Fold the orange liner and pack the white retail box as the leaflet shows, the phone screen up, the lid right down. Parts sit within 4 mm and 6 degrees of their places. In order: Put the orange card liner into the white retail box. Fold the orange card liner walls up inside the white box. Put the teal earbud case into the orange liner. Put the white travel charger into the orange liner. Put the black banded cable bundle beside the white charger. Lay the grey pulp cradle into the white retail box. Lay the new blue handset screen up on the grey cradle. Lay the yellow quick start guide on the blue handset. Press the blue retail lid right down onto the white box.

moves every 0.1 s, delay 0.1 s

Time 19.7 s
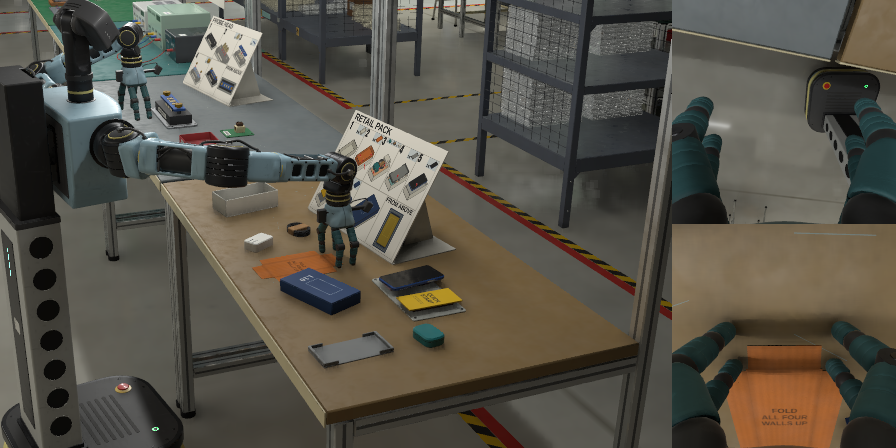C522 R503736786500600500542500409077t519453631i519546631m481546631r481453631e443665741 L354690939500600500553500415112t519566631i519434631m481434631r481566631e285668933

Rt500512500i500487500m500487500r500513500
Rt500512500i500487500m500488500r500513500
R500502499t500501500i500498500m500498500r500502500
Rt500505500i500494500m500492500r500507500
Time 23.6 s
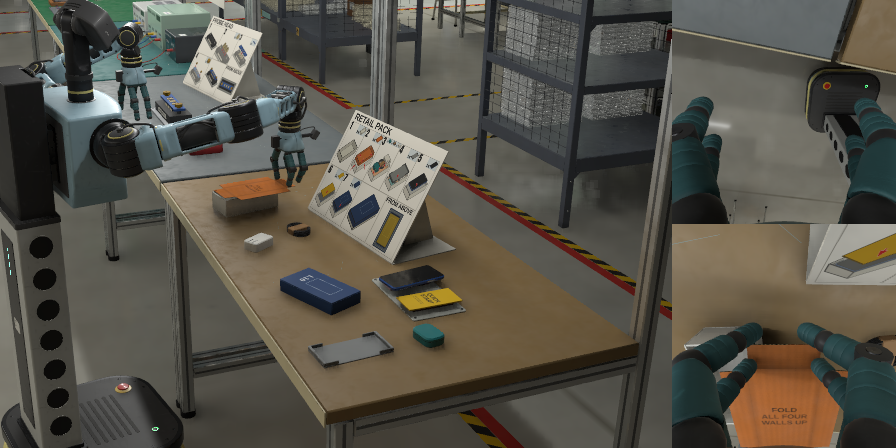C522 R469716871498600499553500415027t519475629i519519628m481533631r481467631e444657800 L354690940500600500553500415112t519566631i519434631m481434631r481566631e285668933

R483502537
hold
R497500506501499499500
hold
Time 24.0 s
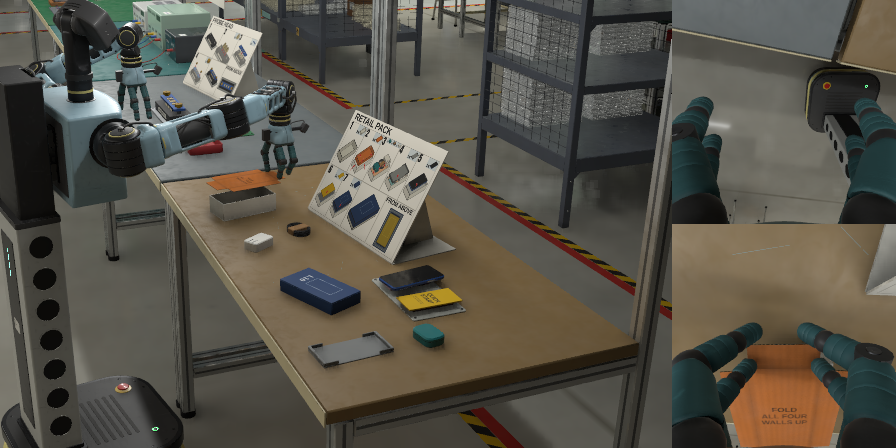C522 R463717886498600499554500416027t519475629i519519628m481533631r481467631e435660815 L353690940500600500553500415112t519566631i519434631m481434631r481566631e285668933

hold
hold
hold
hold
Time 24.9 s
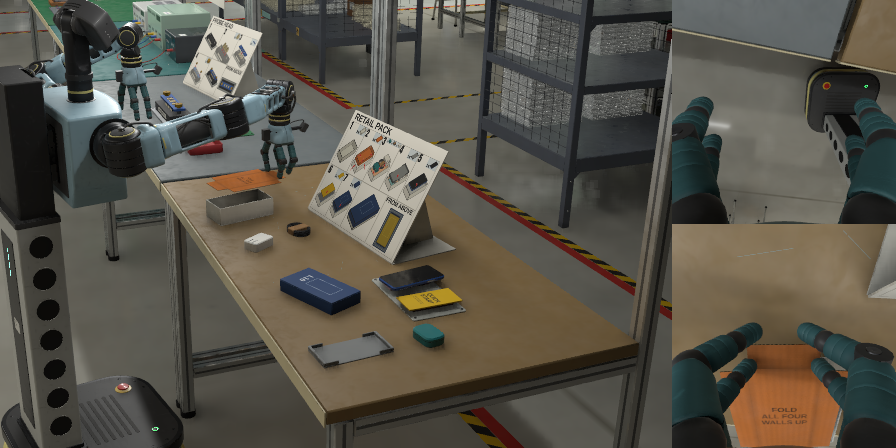C522 R463717887499600499555500416027t519475629i519519628m481533631r481467631e435660815 L353690940500600500553500415112t519566631i519434631m481434631r481566631e285668933

hold
R497500482e513491479
R495501466501499500500
R493501454
R492501453501498501500
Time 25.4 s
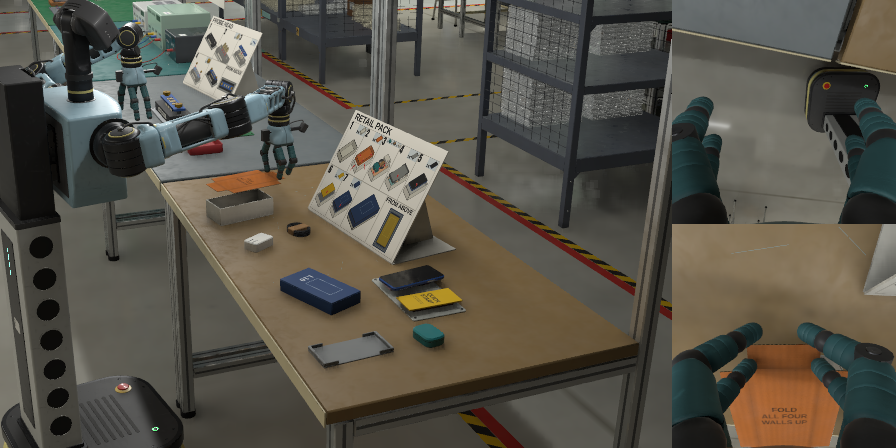C522 R462717882500600500555500417027t519475629i519519628m481533631r481467631e441657806 L353690940500600500553500415112t519566631i519434631m481434631r481566631e285668933

R493500465
hold
hold
hold
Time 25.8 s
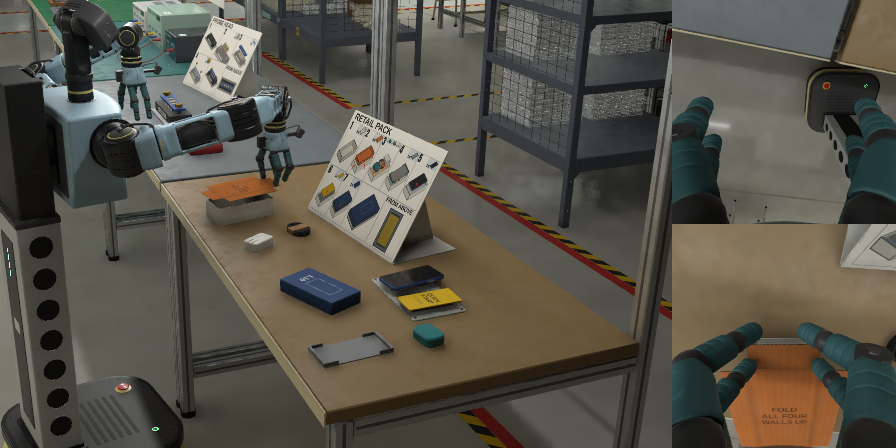C522 R460717872499600501556501417027t519475629i519519628m481533631r481467631e445655797 L353690939500600500553500415112t519566631i519434631m481434631r481566631e285668933

hold
hold
R501506496
R502512495
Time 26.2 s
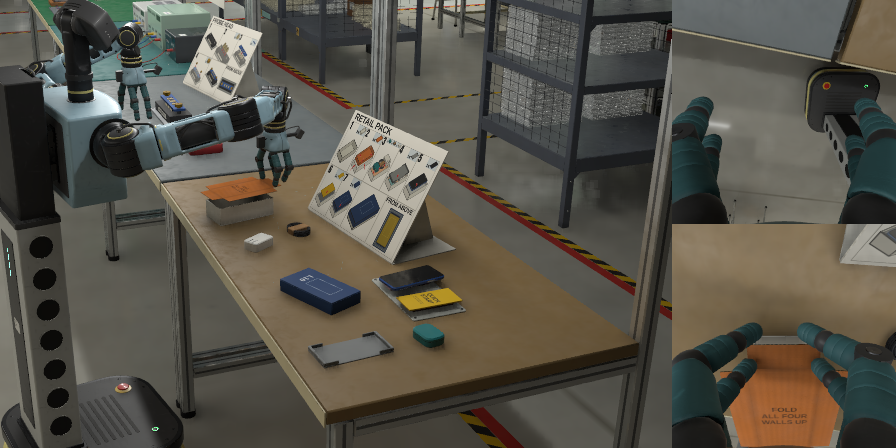C522 R460717872499600500556501417027t519475629i519519628m481533631r481467631e445655796 L354690940500600500553500415112t519566631i519434631m481434631r481566631e285668933

R503516495500501500500
R502516496
R501513497
R500510498
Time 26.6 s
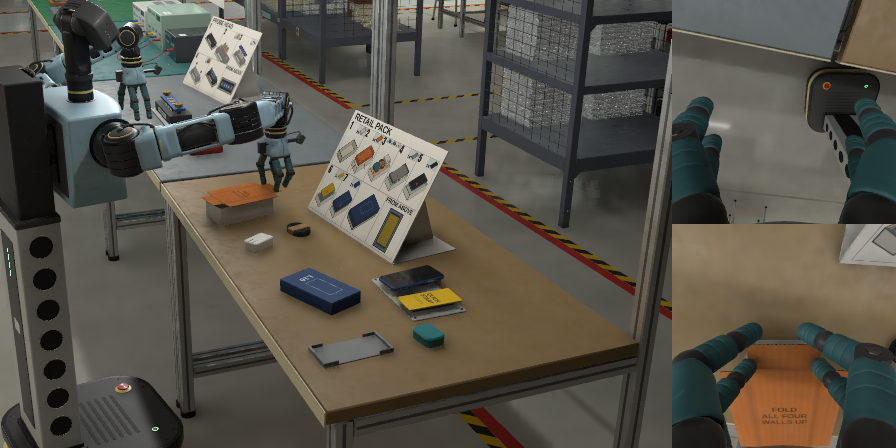C522 R461722871499600500556501417027t519475629i519519628m481533631r481467631e446658796 L354690940500600500553500415112t519566631i519434631m481434631r481566631e285668933

hold
hold
hold
hold
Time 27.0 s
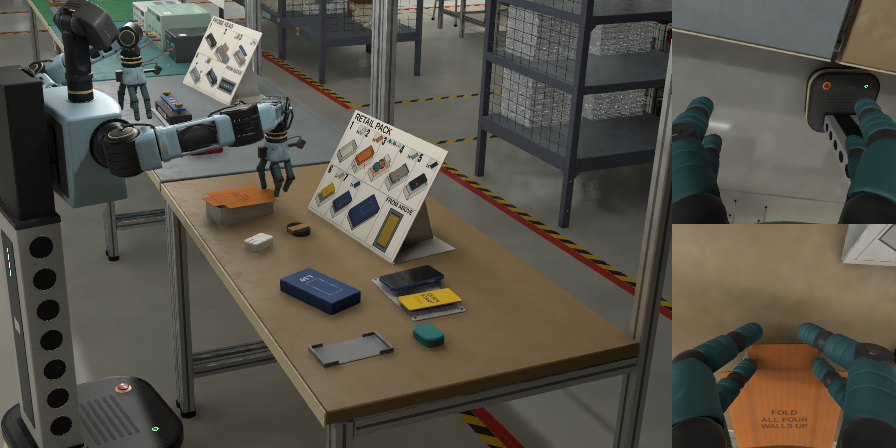C522 R461724870499600500556501417027t519475629i519519628m481533631r481467631e446658796 L353690940500600500553500415112t519566631i519434631m481434631r481566631e285668933

hold
hold
Ri500501500m500486497
Rt500494501i500508502m500493499r500507499
Rt500484502i500520503m500506500r500495500
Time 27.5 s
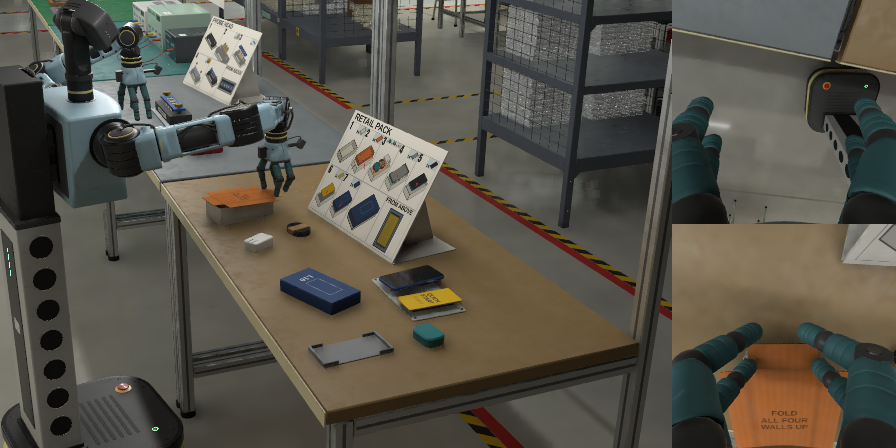C522 R461724870499600500556501417028t519475629i519519628m481533631r481467631e446658796 L353690940500600500553500415112t519566631i519434631m481434631r481566631e285668933

Rt500480501i500526502m500513500r500487500
Ri500521501m500515500r500485500
Rt500492500m500512500r500490500
Rm500505500
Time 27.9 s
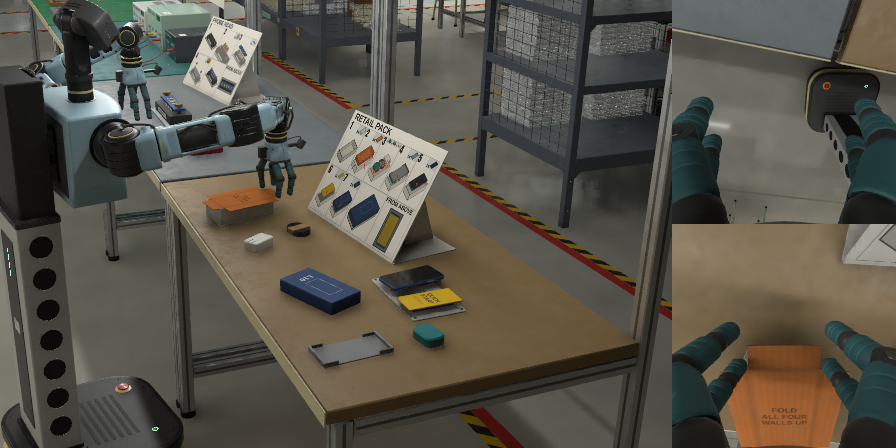C522 R461724870499600500556501417072t518455631i519543631m481544631r481455631e446658796 L354690940500600500553500415112t519566631i519434631m481434631r481566631e285668933

hold
R499498498500499500500t500498500i500503500m500502500r500497500
R497493497500495500500
R493488495500488500500t500497500i500504500m500503500r500496500
R487488491500476500500
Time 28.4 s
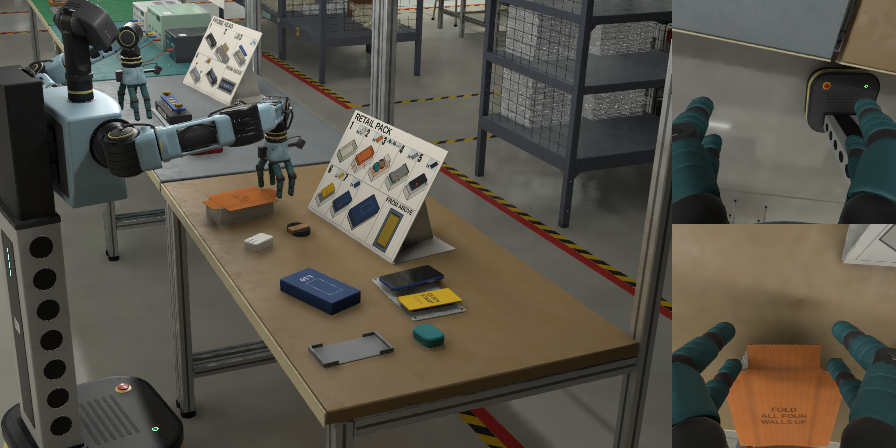C522 R461723870499600500558501418080t518452631i519548631m481548631r481452631e446658795 L354690940500600500553500415112t519566631i519434631m481434631r481566631e285668933

R482492486500464500500t500496500i500504500m500504500r500496500e503493486
R478496483500454500500
R476498482500450500500t500496500i500504500m500504500r500496500
R474499482500448500500
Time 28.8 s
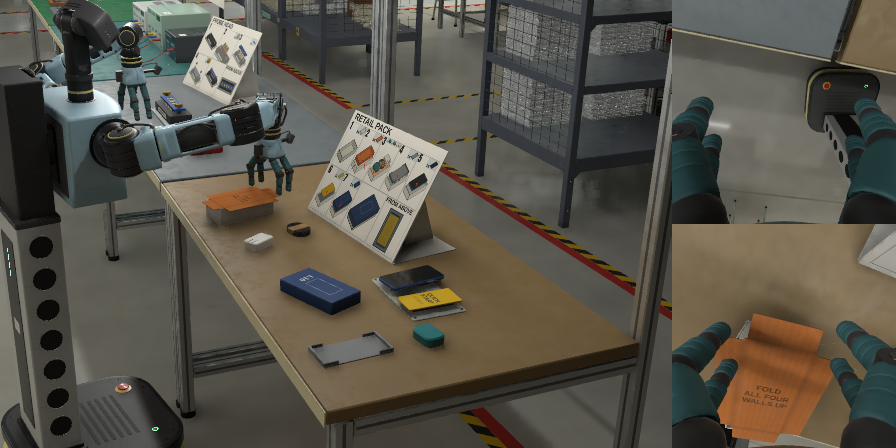C522 R456720867499600500584500445088t518448631i519552631m481552631r481448631e447656790 L353690940500600500553500415112t519566631i519434631m481434631r481566631e285668933

R474500481500447500500t500496500i500504500m500504500r500496500
R474500481500447500500e503498484
R474500481500447500500t500496500i500504500m500504500r500496500
R474500482500448500500
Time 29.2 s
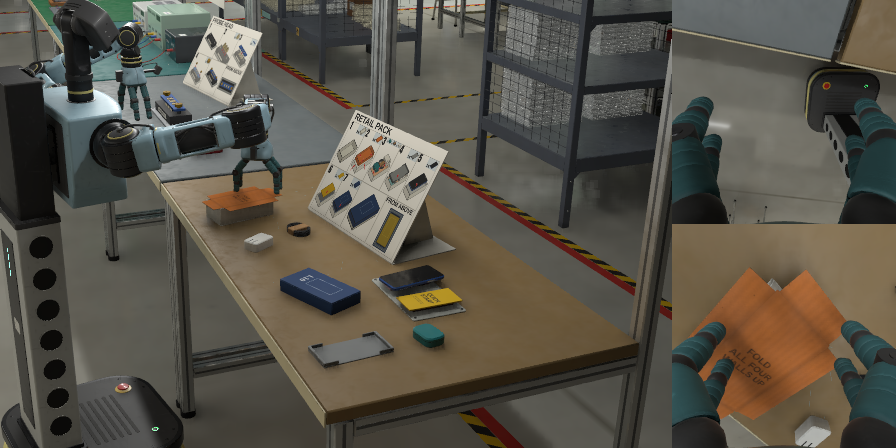C522 R449720862500600500600500492096t518444631i519555631m481555631r481444631e448656786 L354690940500600500553500415112t519566631i519434631m481434631r481566631e285668933

R476501483500451500500t500497500i500504500m500504500r500496500
R481504486500461501500
R487507490499472501500
R492507494499484501500
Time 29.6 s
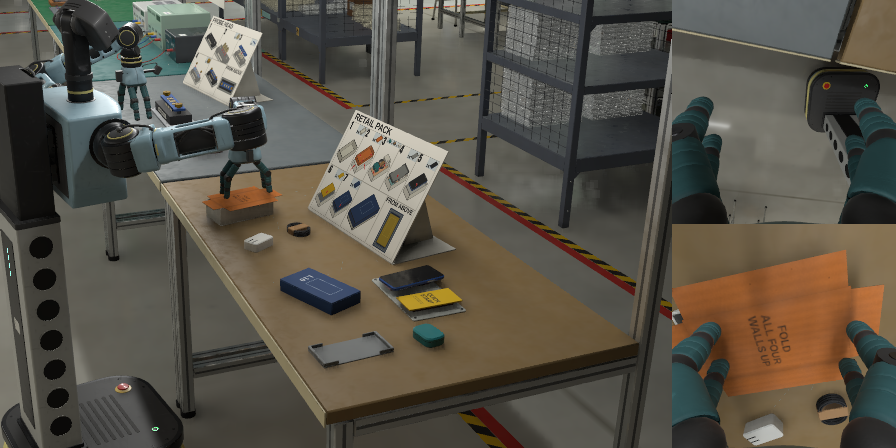C522 R441721857501600501590499544104t518440631i519560631m481560631r481440631e449656781 L353690940500600500553500415112t519566631i519434631m481434631r481566631e285668933

hold
hold
hold
hold
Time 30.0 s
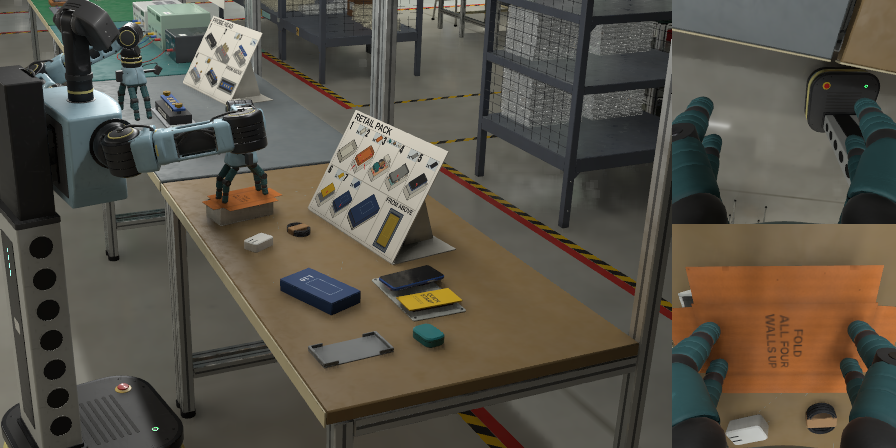C522 R439723856500600500583500556105t518440631i519561631m481560631r481439631e449657781 L353690940500600500553500415112t519566631i519434631m481434631r481566631e285668933

R500501498
R500502498
R500504498
R500504499
R500505499500500499500
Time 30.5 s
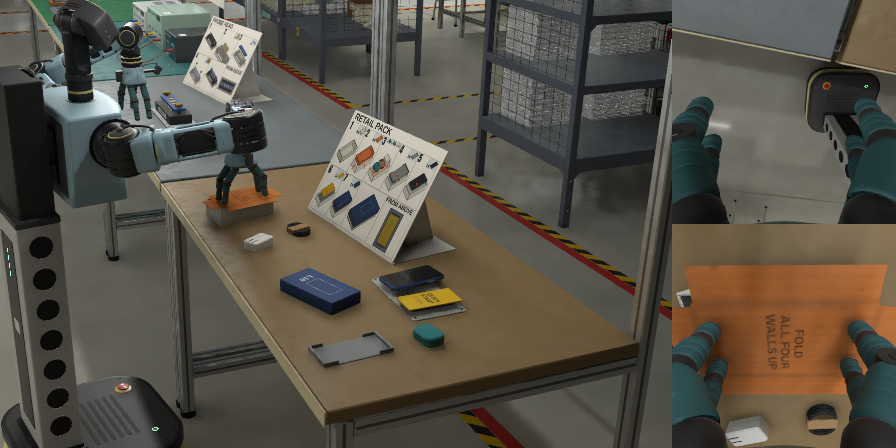C522 R439723856500600500583500556105t518440631i519561631m481561631r481439631e449658780 L353690940500600500553500415112t519566631i519434631m481434631r481566631e285668933

R500506499
R500507499500500498500r500501500
R500508499499500498500
R499510499
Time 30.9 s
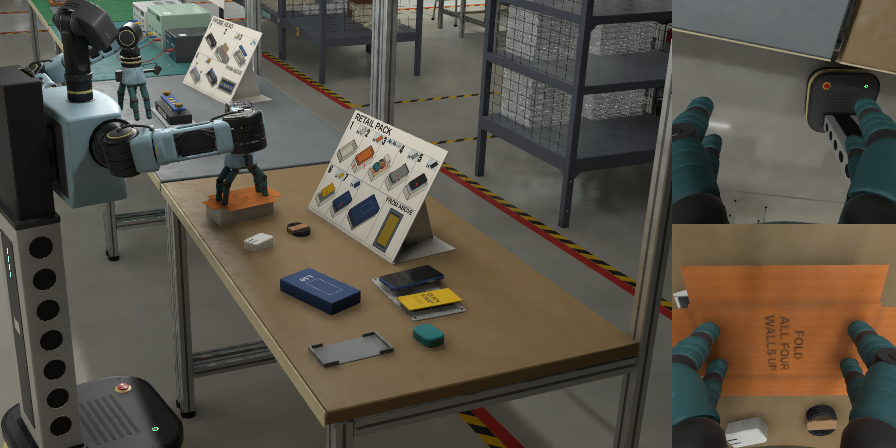C522 R439724856501600500583499556105t518439631i519561631m481560631r481439631e449658781 L353690939500600500553500415112t519566631i519434631m481434631r481566631e285668933

R499512499499500498500i500500499m500500499r500502500
R499512499498500496500
R499511499497500495500
R499511499497500493500t500502501i500499500
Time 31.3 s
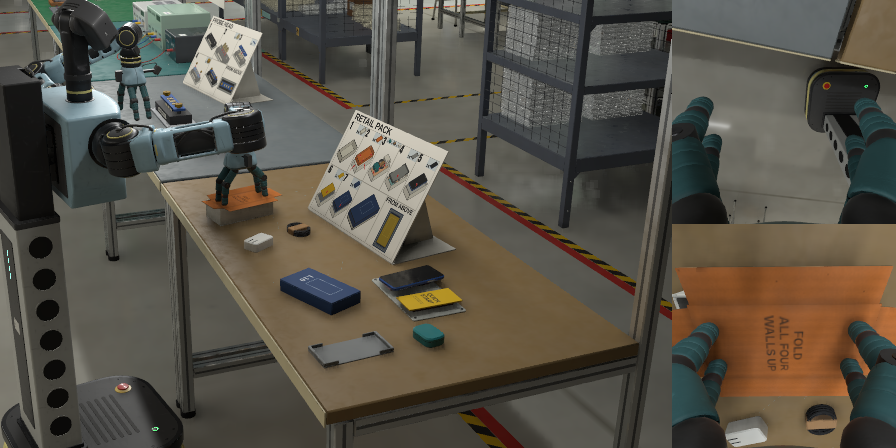C522 R439724856502600498583499556106t518439631i519560630m481560631r481439630e449658782 L353690939500600500553500415112t519566631i519434631m481434631r481566631e285668933

R499511499497500492500r500503501
R498510499496500491500t501503501
R498509499496500491500i500500501e496493514
R498508499496500490500m500500501r500503501e496493514
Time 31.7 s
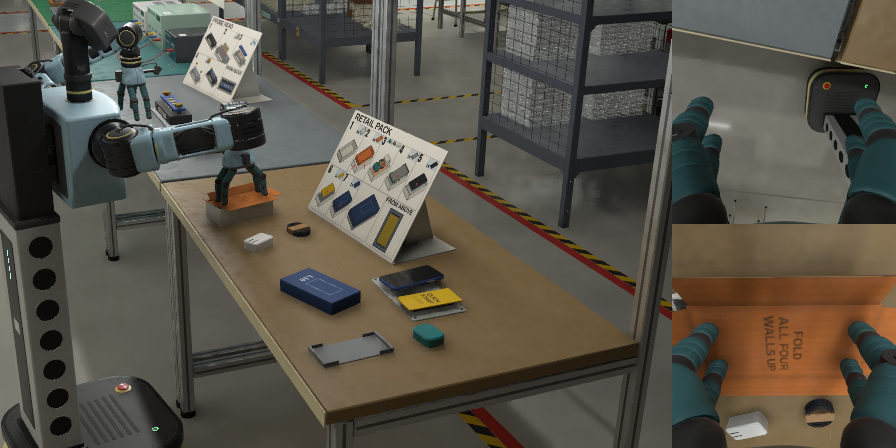C522 R439724856508600494583497556106t518439630i519561630m481560630r481439631e448657785 L353690939500600500553500415112t519566631i519434631m481434631r481566631e285668933

R499508499496500490500t501503501
R499507499495500489500i500499501
R499506500495500489500
R499505500495500488500
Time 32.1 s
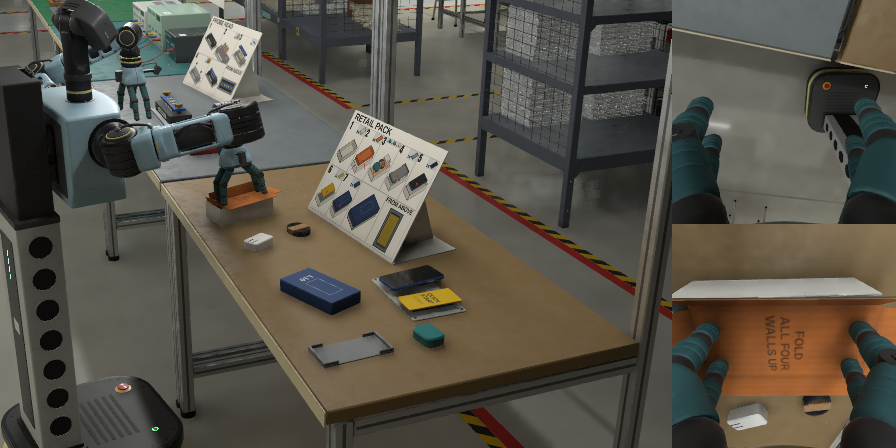C522 R438724856516598490582492556106t518439631i519561631m481561631r481440631e447655788 L353690939500600500553500415112t519566631i519434631m481434631r481566631e285668933

R499504499495500489500t501503502i500498501
R499504499496500491500m500499500
hold
Rr500502501
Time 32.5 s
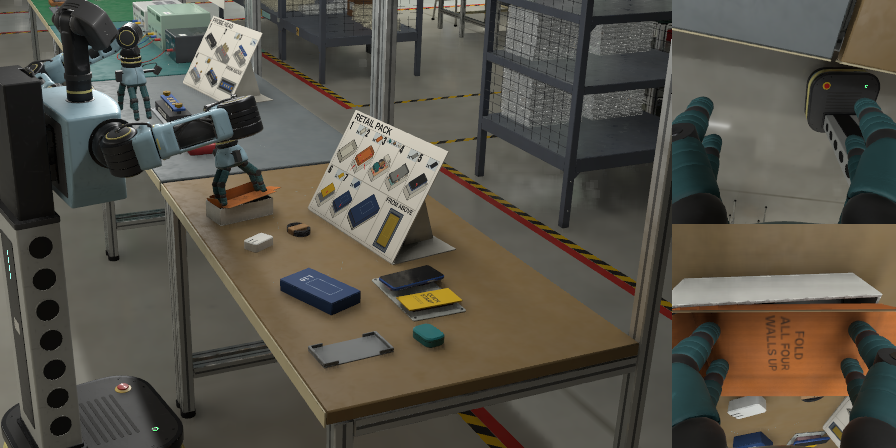C522 R438724856526595485581487557105t518440632i519561631m481561631r481440631e446653793 L353690940500600500553500415112t519566631i519434631m481434631r481566631e285668933

hold
Rm500498501
Ri500497501
R501504499501500500500t501502500
R502503498502500503500m500497501
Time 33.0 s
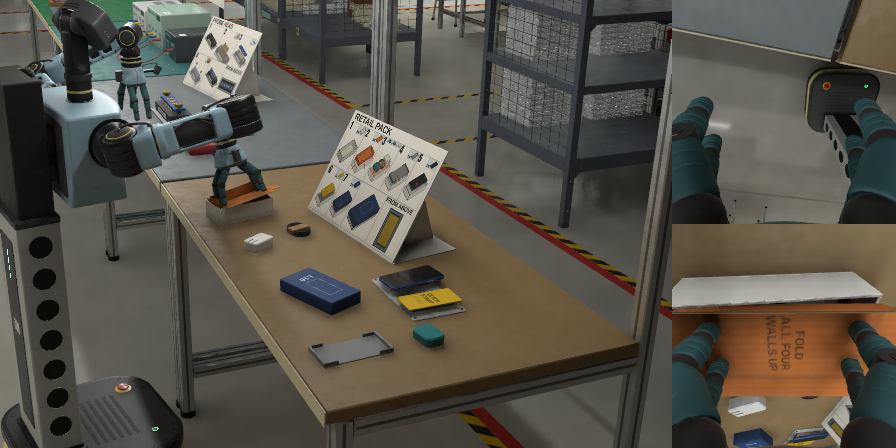C522 R438724856526595485581487557105t519440632i519561631m481561631r481440631e445653794 L353690940500600500553500415112t519566631i519434631m481434631r481566631e285668933

R502502498504500507500
R503502497506500510500
R503501497507500512500
R503501496508500513500
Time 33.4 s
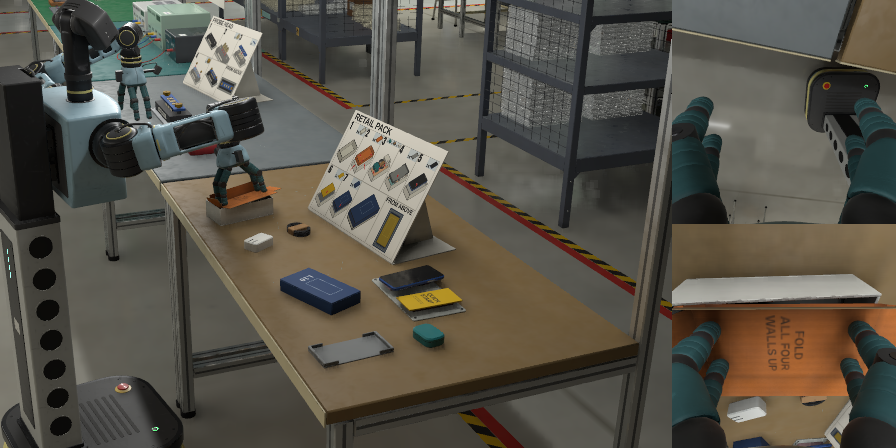C522 R438724856520597488582490557104t519440631i519561631m481561631r481440631e446654791 L353690940500600500553500415112t519566631i519434631m481434631r481566631e285668933

R503501497508500513500
R503501497508500513500m500497500r500501500
R503499497507500512500t500501500m500498500
R503489498505502509500t499504501i500494502m500494502r500506502
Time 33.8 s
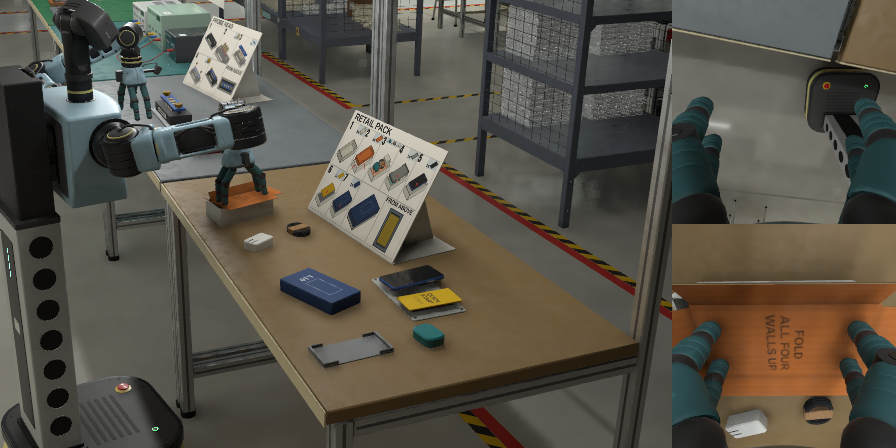C522 R439724856506600497583497556104t519440631i519560631m481560631r481440631e448656784 L353690940500600500553500415112t519566631i519434631m481434631r481566631e285668933

R505480500503505505500t499508501i500488502m500489502r500512502
R509479505502517502500t499510501i500485502m500486502r500515502e498490501
R515484510501531500500t500504501i500493501m500493501r500508501
R520492513500542500500t500497499i500505498m500505498r500495498
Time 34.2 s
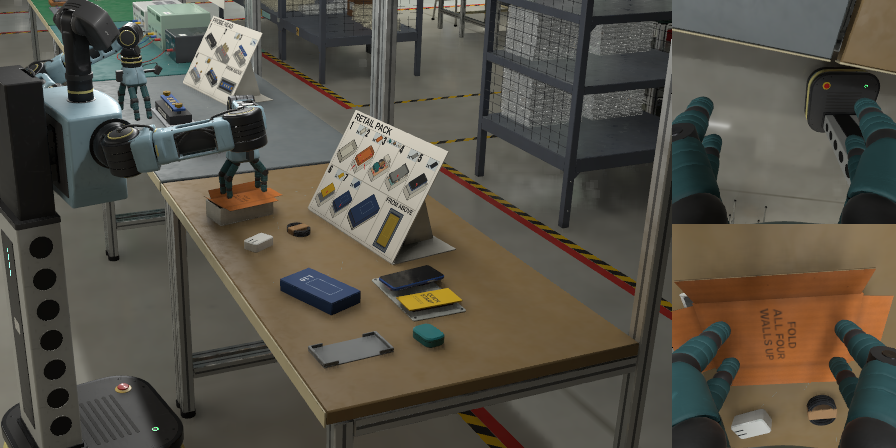C522 R442718857500600500590500544082t518450633i519547634m481548633r481453633e449655781 L353690939500600500553500415112t519566631i519434631m481434631r481566631e285668933

R525497516500549500500i500509498m500507498r500493498
R526499516501552500500t500501499i500501499m500500499r500500499
R527499517501553500500t500502499i500500499m500500499r500500499e496498518
R527499517501553499500t500502500i500497500m500497500r500503500
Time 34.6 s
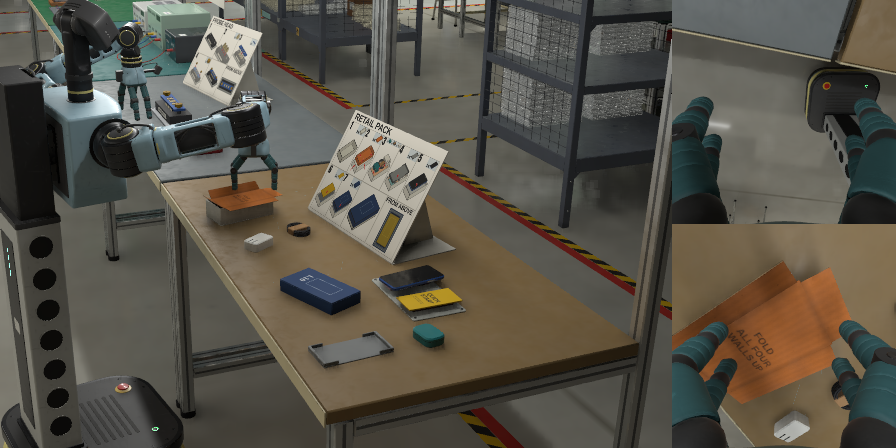C522 R448718862499600500600501499089t518447632i519553632m481552632r481449632e448655785 L354690940500600500553500415112t519566631i519434631m481434631r481566631e285668933

R527499517500553499500t500501500i500499499m500499499r500500499
R526500517500553499500t500503500i500498500m500497500r500503500
R525502516501551499500t500507501i500493501m500492501r500509501
R522507514501544499500t500501500i500499500m500498500r500502500
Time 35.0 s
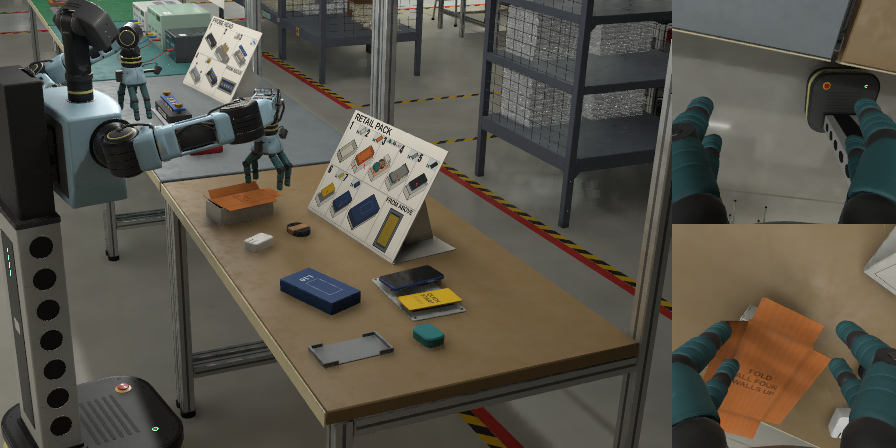C522 R458717868499600500579500439082t518451632i519549632m481548632r481452632e446655793 L353690940500600500553500415112t519566631i519434631m481434631r481566631e285668933

R517512510501535499500t500503500i500494500m500493500r500506500e496506516
R511520506500523499500t500499499i500502499m500500499r500499499e497508513
R507524503t500504500i500495500m500495500r500506500e498509509
R503520501t500499499i500501499m500503499r500497499
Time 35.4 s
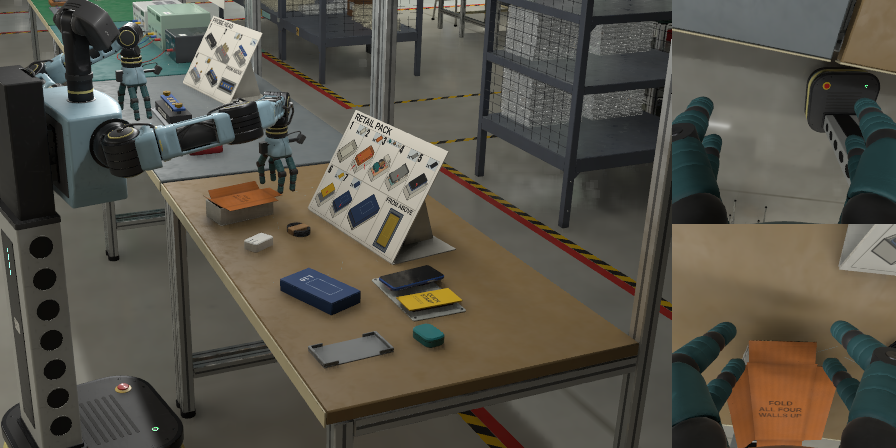C522 R462722871500600500558500418078t518453631i519547632m481544631r481455631e445657796 L354690940500600500553500415112t519566631i519434631m481434631r481566631e285668933

Rt500499500m500503500r500497500
R500505499501500500500
Rm500502500
hold
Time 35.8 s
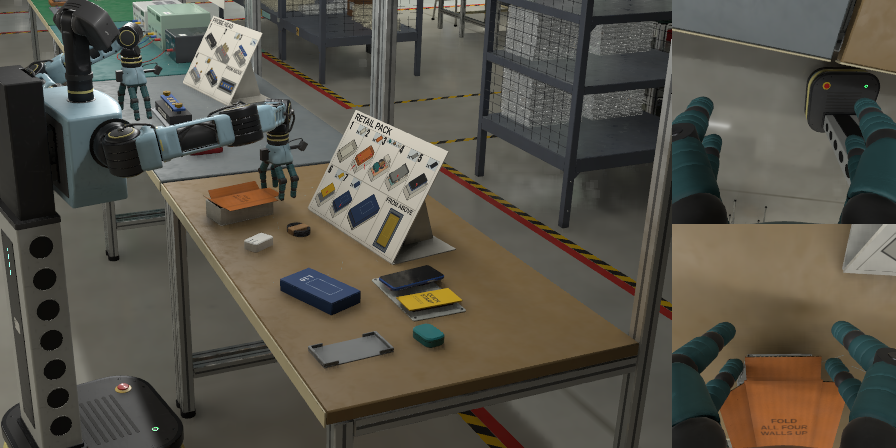C522 R463726872500600500556500417079t518452631i519547631m481547631r481453631e445659798 L354690940500600500553500415112t519566631i519434631m481434631r481566631e285668933

hold
Rt500505500i500495500m500495500r500504500
hold
Rt500505500i500495500
Rt500505500i500495500m500495500r500504500
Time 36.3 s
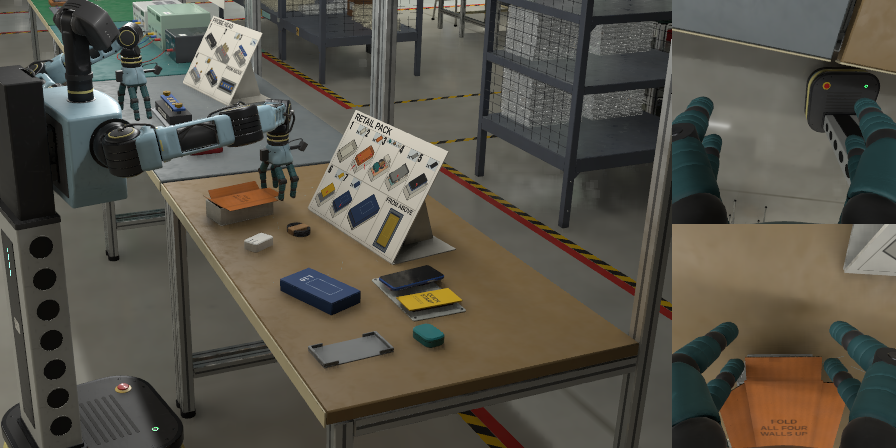C522 R463726872500600500556500417071t518456631i519544631m481543631r481456631e445659797 L354690940500600500553500415112t519566631i519434631m481434631r481566631e285668933

Rt500504500i500496500r500504500
Ri500497500r500504500
Rt500502500i500495500m500495500r500505500
Rt500503500i500494500m500493500r500506500
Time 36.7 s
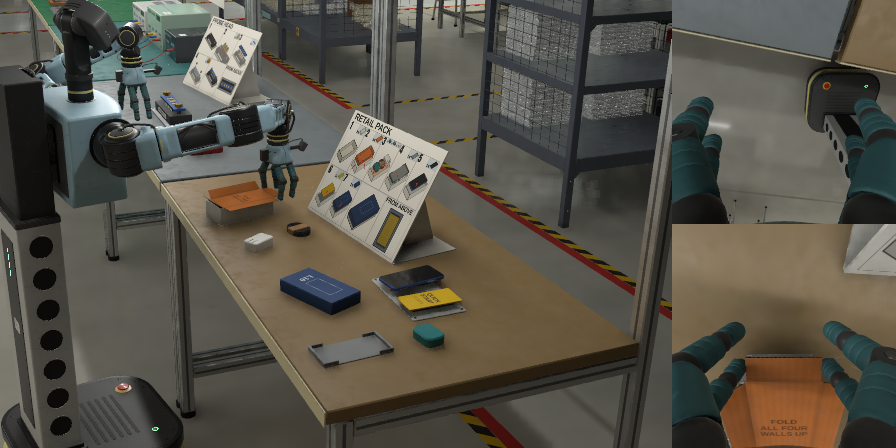C522 R463726872500600500556500417063t518461631i519540631m481541631r481458631e445659797 L354690940500600500553500415112t519566631i519434631m481434631r481566631e285668933

Rt500504500i500493500m500491500r500508500
R500500499501501500500t500499500i500502500m500498500r500503500
R500501499502501501500t500498500r500504500
R500501499503500502500
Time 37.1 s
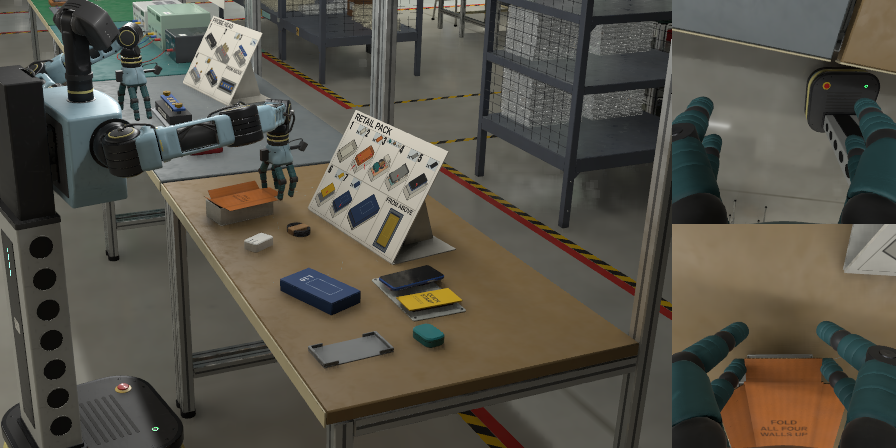C522 R463726872500600501555501417059t518462631i519537631m481541631r481458631e445659797 L353690940500600500553500415112t519566631i519434631m481434631r481566631e285668933

R499501498503500502500m500497500r500505500
R497501499m500496499r500505499
R494500499502500501500r500506499
R492500500m500495500
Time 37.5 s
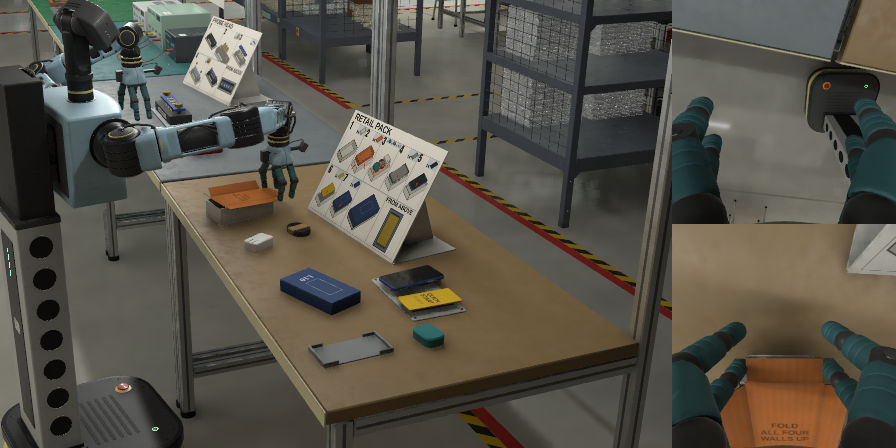C522 R462726872498600503555504417061t518461631i519539631m481541631r481459631e446660796 L354690939500600500553500415112t519566631i519434631m481434631r481566631e285668933

R492500500
R492500500m500494500r500506500
R492499500500499500500m500493500
R493498500498500499500
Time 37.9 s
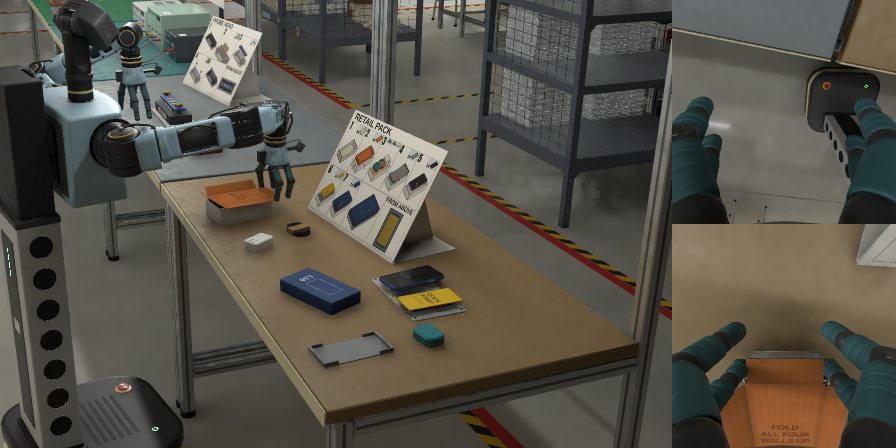C522 R460726872498600504556505417061t518461631i519539631m481541631r481460631e446660795 L353690940500600500553500415112t519566631i519434631m481434631r481566631e285668933

R496497500496500498500m500493500r500506500
R498498499496500497500m500492500r500507500
R499498499
Rm500492500
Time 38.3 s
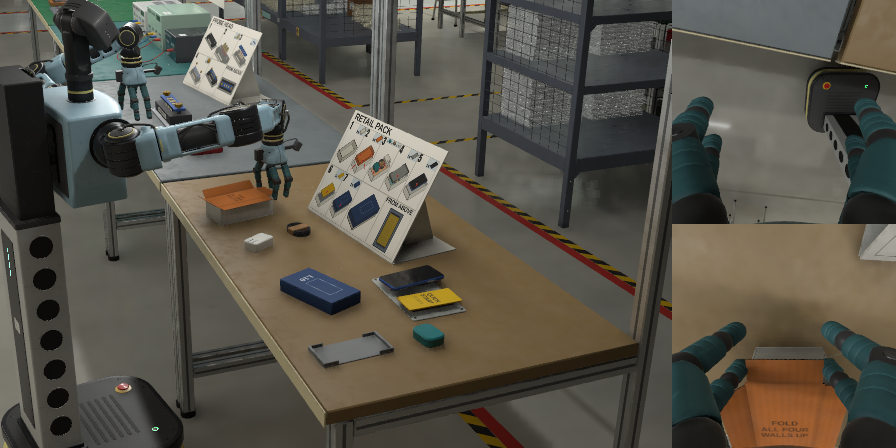C522 R459726872500600500556501417061t518461631i519539631m481541631r481460631e445659797 L353690940500600500553500415112t519566631i519434631m481434631r481566631e285668933

Rm500492500
Rm500491500r500508500
hold
Rt500493500i500507500m500498500r500502500
Rt500492500i500508500m500501500r500500501
Rm500502500r500499501
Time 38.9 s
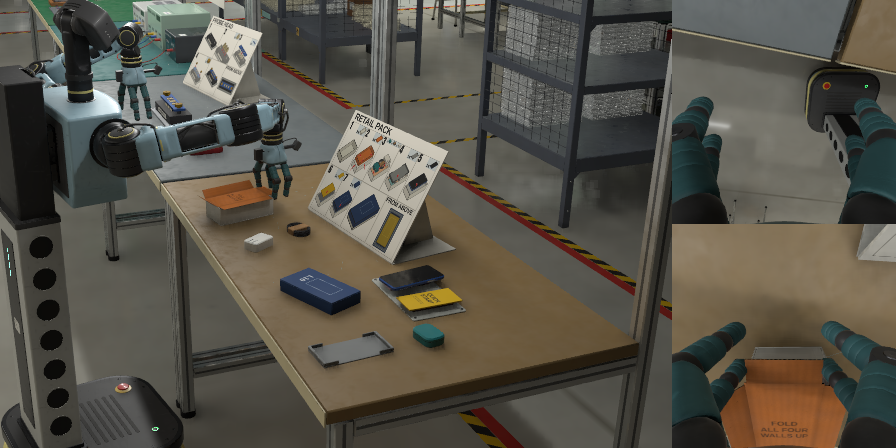C522 R459726872501600500556500417068t518458631i519542631m481540631r481459631e445659798 L354690940500600500553500415112t519566631i519434631m481434631r481566631e285668933

Rm500502500r500499500
Rm500502500r500499500
Rm500503500r500497500
R500498499t500497500i500503500m500506500r500494500
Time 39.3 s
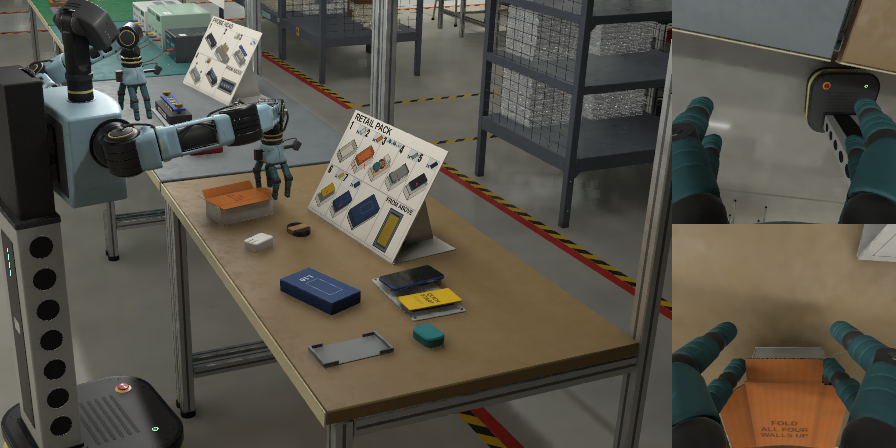C522 R459726872501600500556500417076t518454631i519546631m481543631r481457632e445659798 L353690940500600500553500415112t519566631i519434631m481434631r481566631e285668933

R499486499m500506500
R498475498500498500500t500497500i500504500m500506500r500495499
R494473494500489500500t500498500
R489479491500478500500t500497500i500504500m500504500r500496500
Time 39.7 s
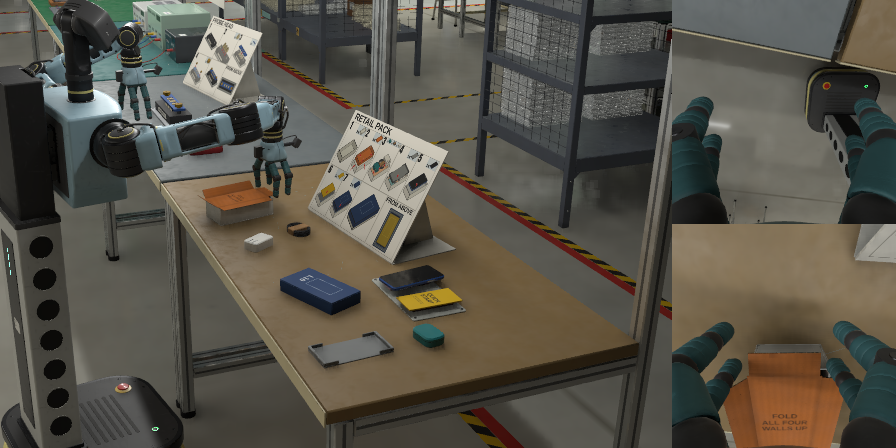C522 R459723872501600500556500417082t518451631i519549631m481548631r481452631e445657797 L354690940500600500553500415112t519566631i519434631m481434631r481566631e285668933

R482488487500466501500r500497500e503492486
R477494483500456501500t500496500i500504500m500504500r500496500
R474498481500451501500
R473499480500448500500t500497500i500503500m500504500r500496500
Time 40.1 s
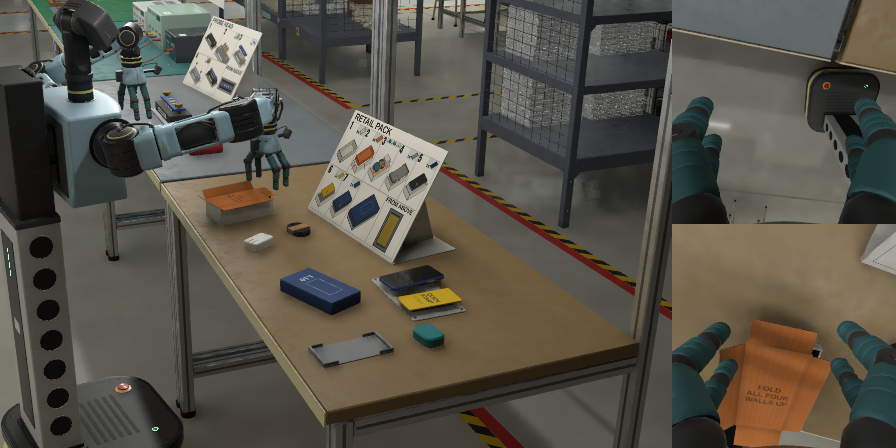C522 R453718869500600500582500443090t518447631i519553631m481553631r481448631e446654791 L354690940500600500553500415112t519566631i519434631m481434631r481566631e285668933

R472499480500447500500t500498500
R472500480499446500500t500497500i500504500m500504500r500496500e503499484
R472500480499447500500i500503500
R473500481499447500500t500497500i500504500m500503500r500497500
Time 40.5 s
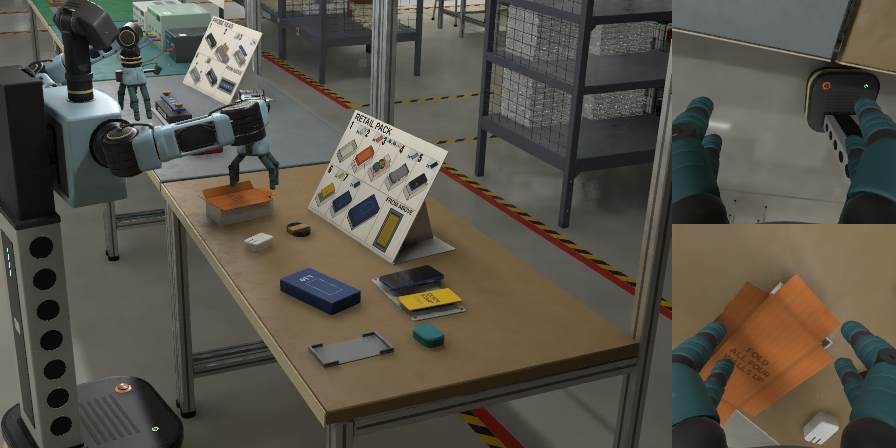C522 R445718863501600501600499496097t518444631i519556631m481557631r481443631e448654786 L354690940500600500553500415112t519566631i519434631m481434631r481566631e285669933

R475501482499450501500i500502500
R478503484499455501500t500497500i500502500m500502500r500497500
R484511488500468501500r500498500
R490517492t500499500i500501500e502506496
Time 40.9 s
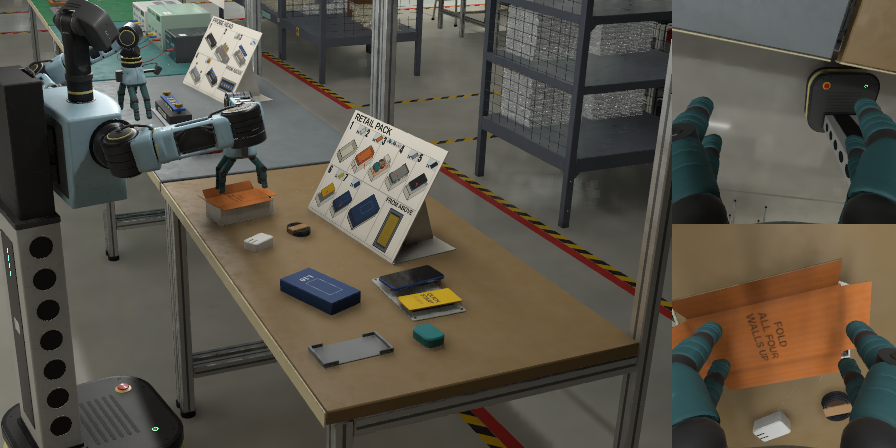C522 R438718858501600500591499542103t518441631i519559631m481559631r481441631e448655783 L353690940500600500553500415112t519566631i519434631m481434631r481566631e285669933

R495516496
hold
hold
hold
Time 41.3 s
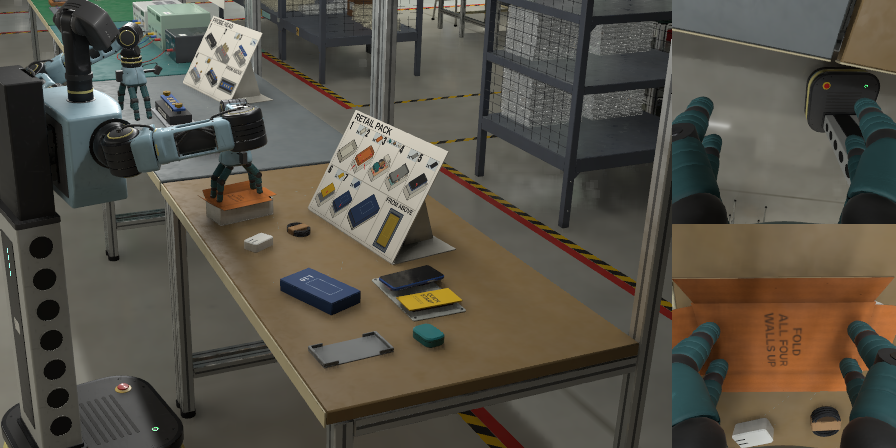C522 R436722857500600500583500556105t518440631i519560631m481560631r481439631e449657782 L354690940500600500553500415112t519566631i519434631m481434631r481566631e285668933

hold
R500501498
R500502498
R500503498500501500500
R500504499
